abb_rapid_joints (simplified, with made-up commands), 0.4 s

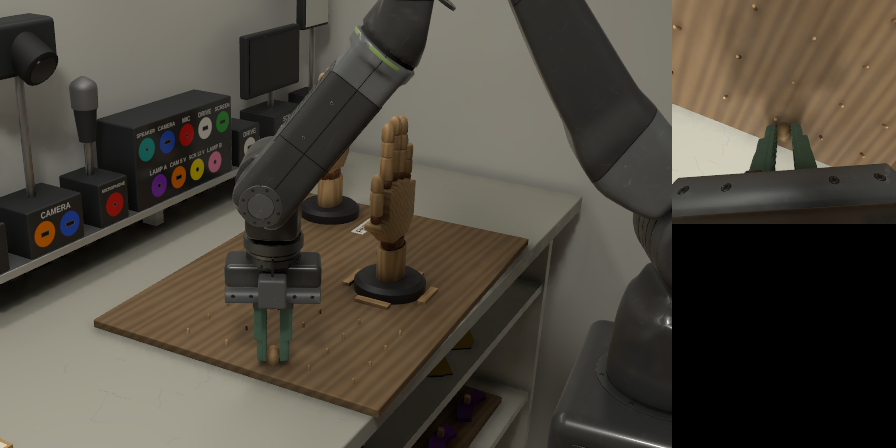R joints -20 46 97 0 37 -96, 511 97 32, 0 0 -100, -89 -45 0, 16. Torso joints 480. Base. Camera 55 940 585, 38 -85 -38, -91 -42 3
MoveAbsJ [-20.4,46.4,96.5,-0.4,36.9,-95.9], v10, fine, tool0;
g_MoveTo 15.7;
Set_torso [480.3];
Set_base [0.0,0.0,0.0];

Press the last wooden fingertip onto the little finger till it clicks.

MoveAbsJ [-20.1,42.9,96.5,-0.3,40.3,-96.2], v80, fine, tool0;
g_MoveTo 0.0;
Set_base [-0.2,0.0,0.0];
